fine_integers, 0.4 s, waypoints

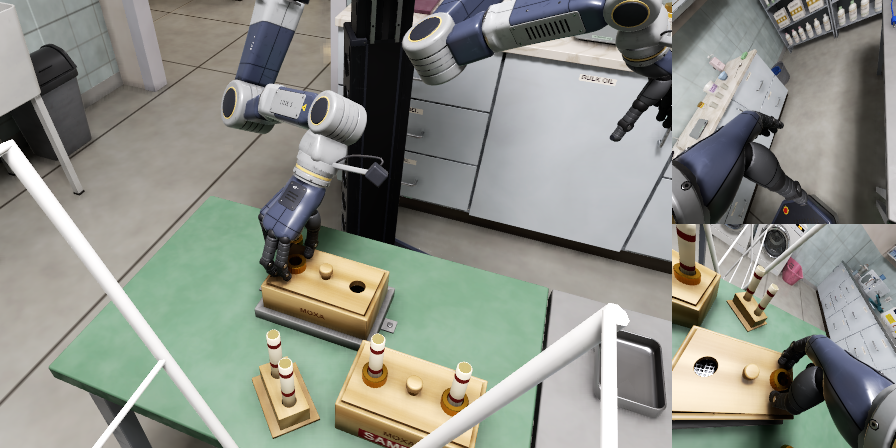R 505 -261 90, 0 0 -100, 64 -76 0, 43, tips 15 19 125, 23 76 126, 6 77 125, -10 40 65, -21 40 58. L 448 316 255, 4 -2 -100, 20 -98 3, 96, tips 15 12 123, 21 -106 124, 4 -106 125, -13 -107 122, -28 -104 102. Base. Camera 1086 -282 682, -74 11 -66, 14 99 1
50496,-26085,9004,29503,10768,-68,4261,1455,1862,12460,2336,7565,12559,604,7681,12540,-967,3981,6463,-2104,3955,5805,44781,31566,25532,30979,3154,511,9600,1502,1203,12307,2112,-10570,12422,396,-10623,12529,-1256,-10689,12155,-2815,-10438,10221,0,0,0

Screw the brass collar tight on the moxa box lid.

50478,-26110,9058,26939,16102,17,3051,1464,2380,12454,2338,6821,12560,602,6992,12540,-971,3983,6496,-2115,3957,5923,44751,31568,25550,30979,3156,515,9600,1502,1203,12307,2112,-10570,12422,396,-10623,12529,-1256,-10690,12155,-2815,-10439,10221,-14,4,-1
